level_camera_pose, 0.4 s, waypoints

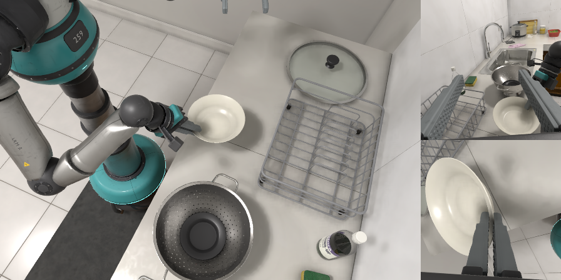R -20 718 402, 52 81 26, -72 59 -37, 5. L 93 458 579, 0 13 -99, -100 5 0, 80. Camera 852, 3 89 46, 100 -3 0
R495679350552581526428559463005 L523614395500513401400505500080

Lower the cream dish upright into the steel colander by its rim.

R493666332557581512420558486000
